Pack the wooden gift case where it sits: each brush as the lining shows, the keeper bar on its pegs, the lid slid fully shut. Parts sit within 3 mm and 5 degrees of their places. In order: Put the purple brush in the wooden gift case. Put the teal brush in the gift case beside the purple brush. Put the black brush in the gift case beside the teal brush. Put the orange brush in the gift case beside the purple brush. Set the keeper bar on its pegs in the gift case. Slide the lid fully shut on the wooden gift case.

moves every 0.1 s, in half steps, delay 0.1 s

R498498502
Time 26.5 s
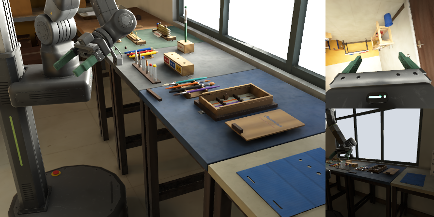C526 R430588493435540436566490426110e436486565

B500498500
B500492501
R500500502 B501484502
B501475502
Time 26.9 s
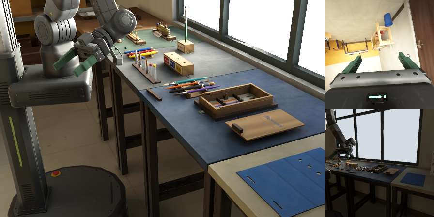C526 R430587490435540436566489426110e436486562

B501467503
B502460504
B502454504
B503449504
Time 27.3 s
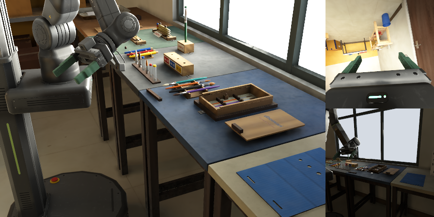C526 R434587477435540435567490427110e439486551

B503443505
B503439506
B503435507
B503433507
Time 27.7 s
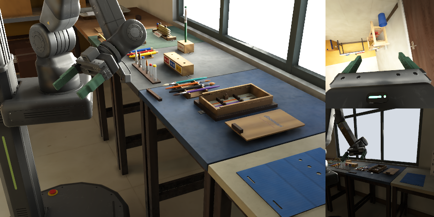C526 R441587452436540434568490428110e444486527

B503431506
B503430506
B503430506
B503431507
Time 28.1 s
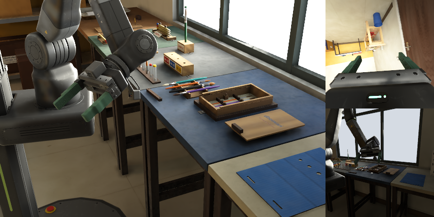C526 R449588424438540433570490429110e451486499

B504433506
B503436506
B503440506
B503445505
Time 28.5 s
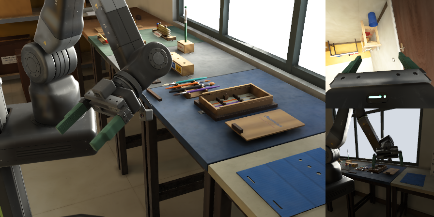C526 R459588393439541432571490431110e460486465

B502450504
B502456504
B502463504
B501471503
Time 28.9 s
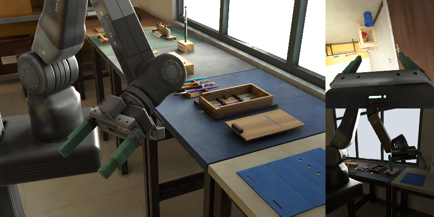C526 R465588376440541431572490431110e464486450

B501479502
B501486501
hold
hold
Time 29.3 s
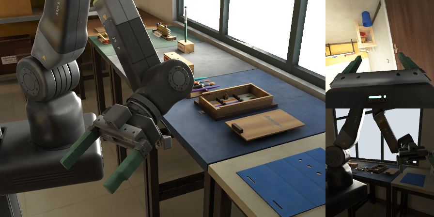C526 R468588369440540431572490432110e467486441

hold
hold
hold
hold
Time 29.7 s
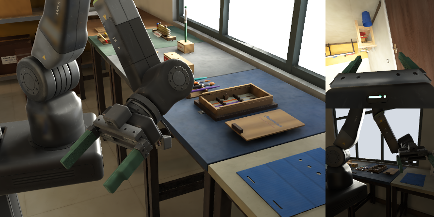C526 R467587369440540431572490432110e467486441

hold
R506498506498500498460
R518498510498500494460
R546500517496500488460
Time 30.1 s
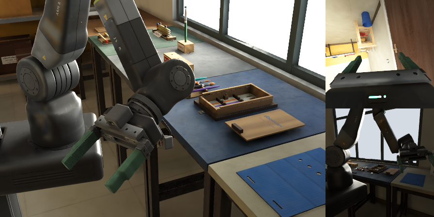C526 R469587370441541430572488432100e468486442

R575500524494500480460
R599502538493500474460
R611502548493500472460
R613504558495500472460
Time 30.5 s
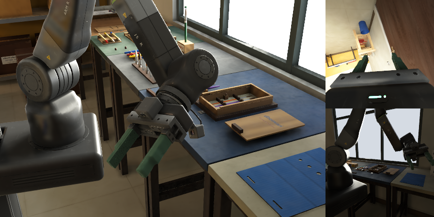C526 R490588377449547428568472433070e474488448

R611506564497500470460
R606506572499500470475
R600504578501500472500
R594504584503500474500
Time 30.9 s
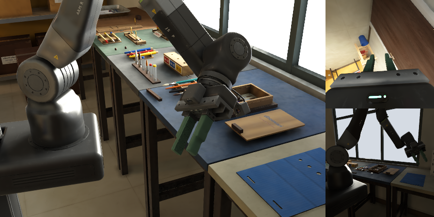C526 R511589390459555428562459433030e479489455

R590506588505500474500
R586506594507500476500
R580506598507500476500
R572506602508500478500
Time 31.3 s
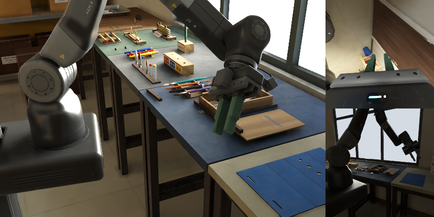C526 R533591413471566430552450431024e485491468

R568504607510500478500
R562504611512500480500
R556504613514500482500
R551504617514500482500
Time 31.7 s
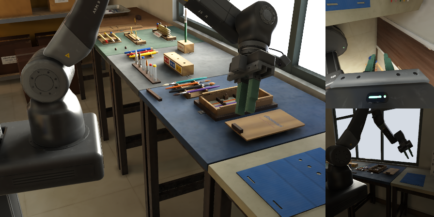C526 R548592437482575436544448427024e486492479

R545504619514500482500
R539502621514500484500
R533502623516500486500
R525502623518500488500
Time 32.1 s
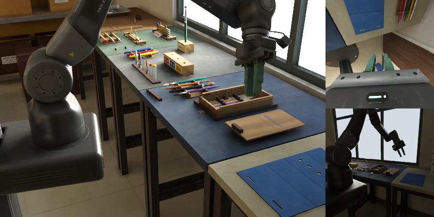C526 R557593464491582444538450422024e486494489

R521500626518500490500
R515498626516500490500
R509498626516498490500
R501498628518498492500
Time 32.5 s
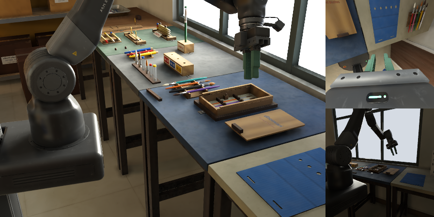C526 R561593492499589454534457416024e485495499

R497498628518500494500
R491498626518498496500
R485496626518498496500
R479494624518498496500
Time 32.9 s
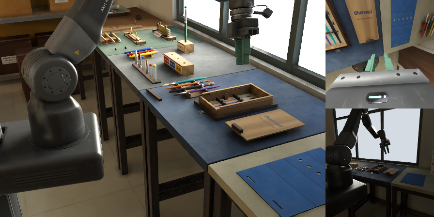C526 R560593517502593464534466412024e483496506

R473492623518498498500
R467492621518498500500
R463492621518498500500
R457490619518498500500
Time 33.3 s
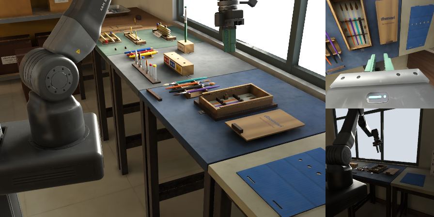C526 R553591548504597478535478409024e477498517

R451488617518498502500
R446488615518496504500
R442488611518496504500
R438486605516496504500
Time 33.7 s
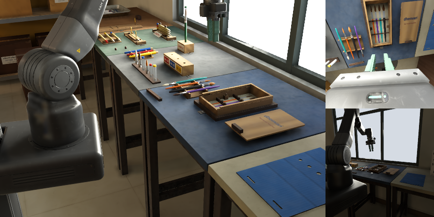C526 R541589574503600491537490408024e471499525

R438486595514498504500
R450488571512498504500
R465492547508498504500
R482494520
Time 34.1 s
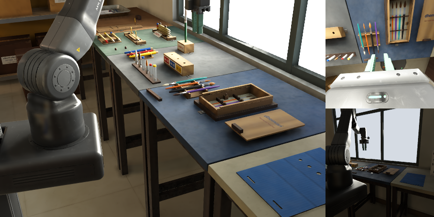C526 R531587590501600498539498408024e467500529

R494496506
R498498498502500500500
hold
hold
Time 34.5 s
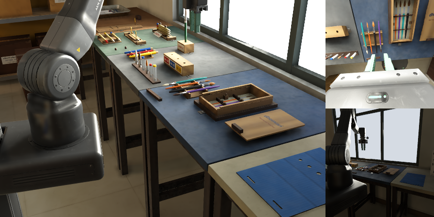C526 R530587592500600500539500408024e467500530

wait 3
R498496496
hold
R498496496
hold
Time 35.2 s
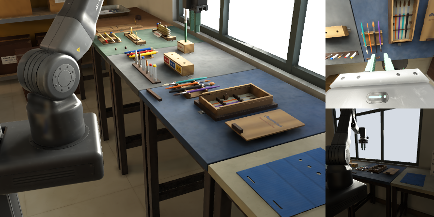C526 R530586592500600500539500408024e466500530

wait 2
R498504498
R498514498e502516500
R498524498e500530500
R500532496e500540500
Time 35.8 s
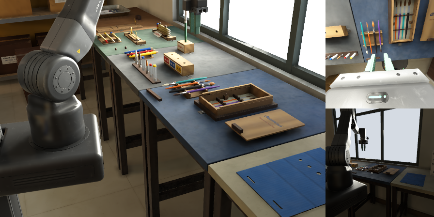C526 R530590592500600500539500408024e467503530

R500540496e502542500
R498550498e502544504
R498546498e502542502
R498540498e500542500
